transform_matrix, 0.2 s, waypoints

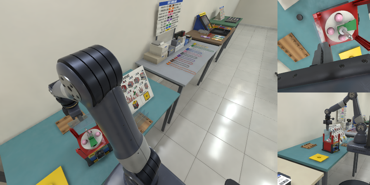R 467 44 1022, -1 0 -100, -98 21 1, 3. Base. Camera -5 92 1560, 47 -54 -70, -75 -66 0
matrix: -0.214 -0.977 -0.008 0.467 -0.977 0.214 -0.002 0.044 0.004 0.007 -1.000 1.022; gripper: 0.003
base: 0.000 0.000 0.000

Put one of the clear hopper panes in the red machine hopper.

matrix: -0.213 -0.977 0.002 0.466 -0.977 0.213 -0.002 0.044 0.002 -0.002 -1.000 0.980; gripper: 0.000
base: -0.001 0.001 0.000
